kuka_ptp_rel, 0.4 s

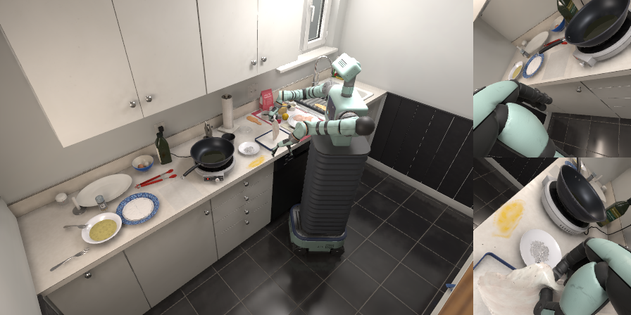R joints 26 55 -24 123 83 -94 48, 411 -217 189, -6 -4 -100, 86 51 -7, 0, tips 14 26 91, 17 38 90, 6 38 53. L joints -11 123 8 123 100 -47 61, 397 361 332, 0 0 -100, -100 0 0, 81, tips 13 10 103, 18 -89 104, 3 -89 105. Torso joints 431. Base. Camera 561 1630 1322, 6 -78 -62, -100 -4 -3

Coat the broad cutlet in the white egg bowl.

R: PTP_REL {A1 14.31, A2 1.91, A3 -2.61, A4 5.11, A5 8.96, A6 -11.40, A7 21.38}
L: PTP_REL {A1 -0.10, A2 0.00, A3 -0.04, A4 0.15, A5 -0.34, A6 0.12, A7 0.26}
SET_torso({t1 1.2})
